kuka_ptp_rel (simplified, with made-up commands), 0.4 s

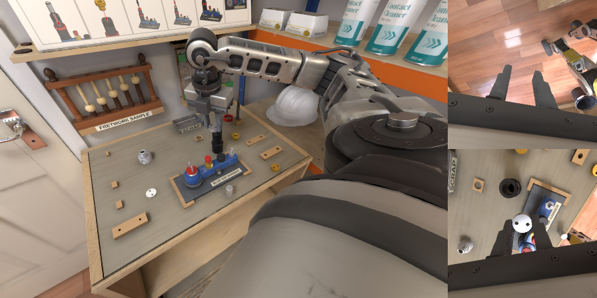R joints 71 72 -64 115 -100 103 112, 391 -357 166, 4 -14 -99, -95 -31 0, 29. L joints 124 80 -105 128 107 -101 4, 310 309 239, 0 0 -100, -71 -70 0, 35. Torso joints 476. Base. Head -49 44. Camera 94 -62 473, 47 -54 -69, -75 -66 0

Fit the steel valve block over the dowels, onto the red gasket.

R: PTP_REL {A1 1.38, A2 -12.10, A3 -5.35, A4 6.06, A5 0.03, A6 2.51, A7 28.68}
R: GRIP(20.9)
L: PTP_REL {A1 -0.01, A2 0.09, A3 -0.01, A4 0.15, A5 -0.05, A6 0.04, A7 0.06}
